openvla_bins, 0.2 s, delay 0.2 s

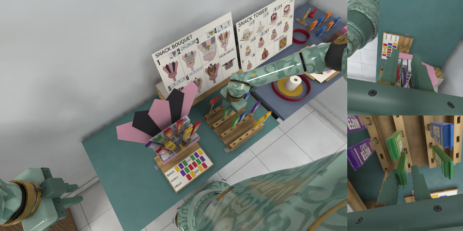R 255 -31 865, 5 43 90, 57 73 -38, 22. L -241 191 443, 20 31 93, -57 -74 37, 22. Base. Camera 905, -5 -43 -90

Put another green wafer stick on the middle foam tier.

128 128 128 128 128 128 40 128 128 128 128 128 128 50 128 128 128
